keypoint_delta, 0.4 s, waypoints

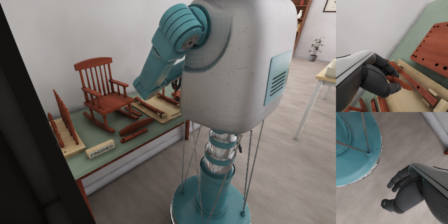R 452 794 892, 50 74 -45, -56 67 49, 30, tips 15 24 124, 21 69 125, 4 69 125. L 48 399 1011, -15 98 11, 47 17 -87, 8, tips 15 -35 124, 24 -59 125, 7 -57 125. Base. Camera 1260, 0 49 87, 100 0 0

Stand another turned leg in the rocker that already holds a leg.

R500500500503497498498503502t500500500i500500500m500500500 L501502499496498508504501493t502486496i497509497m500505498
